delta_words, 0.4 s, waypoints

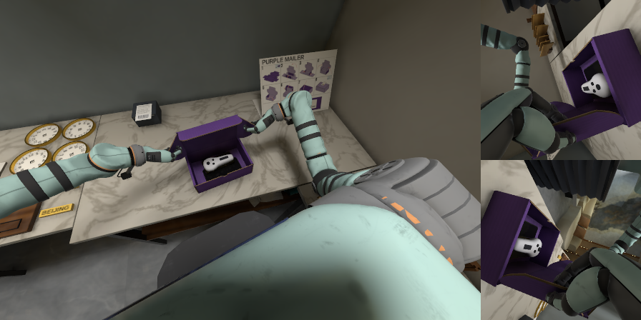R 37 480 445, -70 57 44, -52 2 -85, 0, tips 13 30 104, 17 40 103, 3 44 104. L -228 481 333, 17 57 81, -98 -2 21, 0, tips 13 -30 105, 18 -40 105, 4 -45 104. Base. Head -26 57. Camera 664, 1 86 52, 100 -2 0

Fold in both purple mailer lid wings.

R left 18 down 20 near 42 tipaway 5 cw 15 tipleft 4t502518493i500492496m500497500 L right 43 down 19 near 17 tipaway 6 ccw 15 tipleft 1t503479491i499511495m500505498 B500500500 E500500
